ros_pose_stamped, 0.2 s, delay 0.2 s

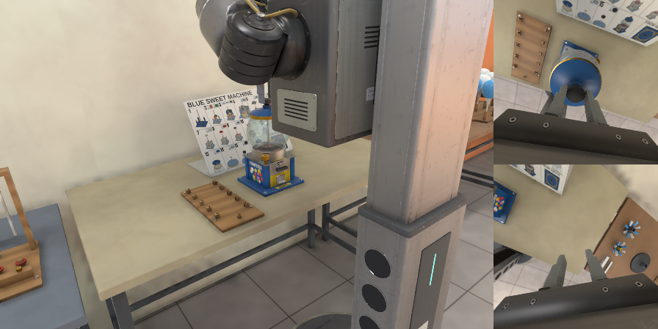R 425 -400 382, 19 -8 -98, 67 -72 19, 37. L 406 -12 294, 0 0 -100, 14 -99 0, 33. Base. Camera -448 605 497, 79 -49 -37, -55 -84 -7
right_pose: {position: {x: 0.4247, y: -0.4002, z: 0.3818}, orientation: {x: 0.925, y: 0.365, z: 0.073, w: 0.074}}
right_gripper: {position: 0.0371}
left_pose: {position: {x: 0.4059, y: -0.0121, z: 0.2942}, orientation: {x: 0.997, y: 0.072, z: 0.000, w: 0.002}}
left_gripper: {position: 0.0326}
base: {forward: 0.0000, left: 0.0000, turn_left: 0.000}

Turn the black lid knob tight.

right_pose: {position: {x: 0.4245, y: -0.4005, z: 0.3815}, orientation: {x: 0.925, y: 0.365, z: 0.073, w: 0.074}}
left_pose: {position: {x: 0.4061, y: -0.0123, z: 0.2951}, orientation: {x: 0.920, y: -0.391, z: -0.001, w: 0.002}}
left_gripper: {position: 0.0000}
